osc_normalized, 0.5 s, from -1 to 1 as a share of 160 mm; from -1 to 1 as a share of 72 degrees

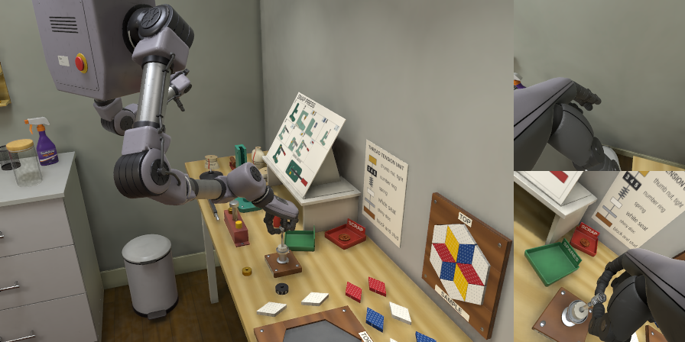R 224 -408 115, 0 0 -100, 82 -57 0, 3, tips 15 32 108, 22 55 109, 5 45 63, -12 42 56, -28 39 51. L 546 418 301, 38 6 -92, 2 -100 -5, 96, tips 15 12 123, 26 -105 124, 5 -106 125, -16 -106 122, -40 -102 103. Camera -637 -1060 779, 70 60 -40, 64 -77 -4

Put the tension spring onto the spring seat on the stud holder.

[0.000, 0.001, -0.075, 0.000, 0.000, 0.000, 1.00, 0.000, 0.000, 0.000, 0.000, 0.000, 0.000, 0.000, 0.000, 0.000, 0.000, 0.000, 0.000, 0.000, 0.000, 0.000, 0.000, 0.000, 0.000, 0.000, 0.000, 0.000, -1.00, 0.000, 0.000, 0.000, 0.000, 0.000, 0.000, 0.000, 0.000, 0.000, 0.000, 0.000, 0.000, 0.000, 0.000, 0.000]
